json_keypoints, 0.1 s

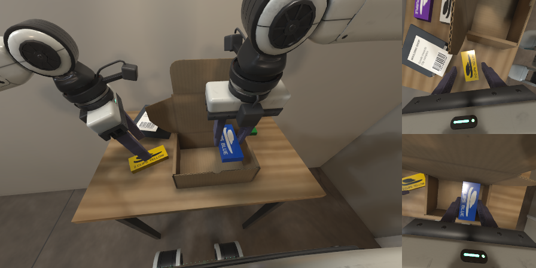R 373 -103 118, 21 -1 -98, 0 -100 1, 51. L 412 137 76, 8 -20 -98, -92 -38 0, 76. Base. Head -6 47. Camera 150 -8 384, 68 -7 -73, -10 -99 0
{"right": {"points": [348.1, -102.5, 235.5, 373.0, -67.9, 117.9, 372.6, -138.5, 118.3]}, "left": {"points": [402.3, 160.5, 193.3, 367.4, 118.8, 76.0, 456.5, 155.5, 76.0]}, "base": [0.0, 0.0, 0.000], "head": [-0.103, 0.813]}

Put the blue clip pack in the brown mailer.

{"right": {"points": [348.2, -102.5, 229.5, 372.9, -69.6, 111.9, 372.7, -136.8, 112.3]}, "left": {"points": [402.3, 160.5, 188.3, 367.4, 118.7, 71.0, 456.5, 155.5, 71.0]}, "base": [0.0, 0.0, -0.001]}
